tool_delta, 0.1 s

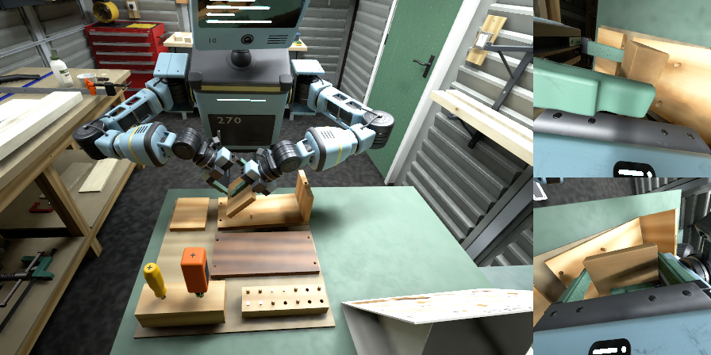R -64 534 635, 71 70 4, 70 -71 4, 110. L -69 551 591, -70 72 -5, 71 70 6, 18. Base. Camera 1461, 3 63 78, 100 -4 0

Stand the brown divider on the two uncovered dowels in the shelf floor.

R500500500501500500501 L500500500500500500482 B500500500
